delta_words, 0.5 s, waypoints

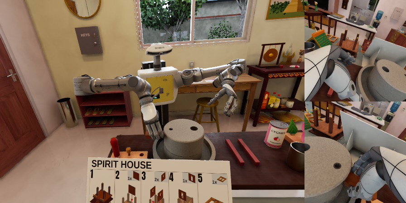R 7 415 569, 27 96 -1, 2 -2 -100, 40, tips 14 21 134, 25 78 136, 6 77 135, -11 78 131. L 317 356 680, -72 63 -29, -37 0 93, 104, tips 9 11 133, 25 -111 135, 6 -112 135, -11 -113 131. Base. Camera 570, -3 41 91, 100 7 0

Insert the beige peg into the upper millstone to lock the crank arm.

R left 2 up 28 open 14t499494500i500508500m500508500r500509500 L right 0t500500500i499498499m499500500r500500500 B500500500
